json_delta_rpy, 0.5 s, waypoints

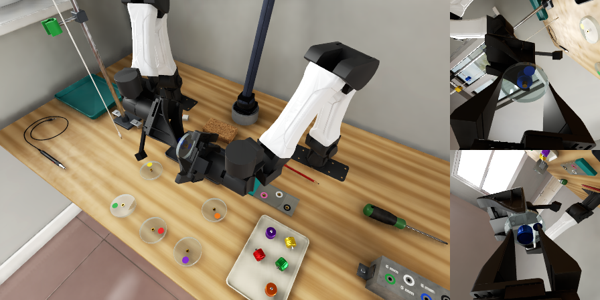R 345 -6 169, 0 100 0, -71 0 -70, 40. L 340 17 173, -1 -100 -1, 71 0 -70, 69. Camera 618 311 634, -53 -35 -77, -54 84 -1

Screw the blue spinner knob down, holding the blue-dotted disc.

{"right": {"position": {"x": 1.7, "y": -0.9, "z": 6.6}, "rotation": {"roll": -0.1, "pitch": -59.2, "yaw": 0.4}, "grip": 0.30}, "left": {"position": {"x": -2.4, "y": -0.1, "z": 1.9}, "rotation": {"roll": 1.2, "pitch": 59.5, "yaw": 1.4}, "grip": 0.78}}
